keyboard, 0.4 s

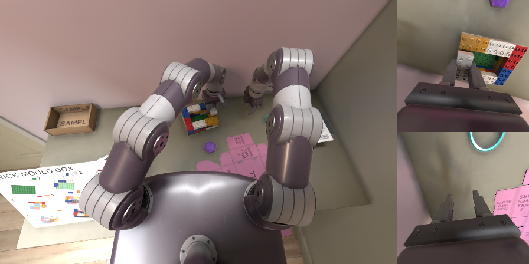R 253 775 528, 0 100 0, 29 0 -96, 46. L 66 746 510, 0 100 0, -96 0 -29, 30. Base. Head 0 63. Camera 844, 0 89 45, 100 0 0

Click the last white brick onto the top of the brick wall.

L> a1 f2 w1 x30
